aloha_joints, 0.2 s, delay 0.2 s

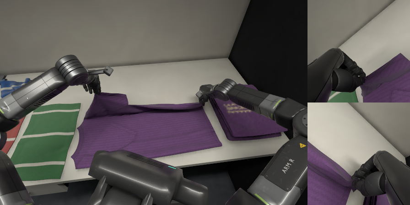R joints -43 130 37 90 91 -32 35, 620 -337 871, 6 0 -100, 99 10 6, 0, tips 15 40 124, 22 51 126, 2 48 125, -12 47 122, -28 49 109. L joints 120 40 -86 96 75 -86 59, 577 167 1026, 2 0 -100, -100 -5 -2, 0, tips 14 -41 125, 22 -52 126, 3 -51 125, -13 -47 122, -27 -49 109. Torso joints 173. Base. Camera 48 -35 1525, 66 -5 -75, -8 -100 0
[2.095, 0.698, -1.497, 1.679, 1.304, -1.494, 1.024, 0.00, 0.014, -0.041, 0.125, 0.022, -0.052, 0.126, 0.003, -0.051, 0.125, -0.013, -0.047, 0.122, -0.027, -0.049, 0.109, -0.751, 2.269, 0.646, 1.579, 1.584, -0.563, 0.609, 0.00, 0.015, 0.040, 0.124, 0.022, 0.051, 0.126, 0.002, 0.048, 0.125, -0.012, 0.047, 0.122, -0.028, 0.049, 0.109, 0.173, 0.000, 0.000, 0.000]

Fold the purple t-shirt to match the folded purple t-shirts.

[2.093, 0.696, -1.499, 1.673, 1.304, -1.493, 1.022, 0.00, 0.019, -0.077, 0.106, 0.019, -0.029, 0.115, 0.005, -0.040, 0.120, -0.013, -0.047, 0.122, -0.027, -0.049, 0.109, -0.756, 2.273, 0.648, 1.575, 1.587, -0.563, 0.607, 0.00, 0.020, 0.075, 0.106, 0.018, 0.028, 0.115, 0.005, 0.038, 0.120, -0.012, 0.047, 0.122, -0.028, 0.049, 0.109, 0.173, -0.002, -0.001, 0.000]
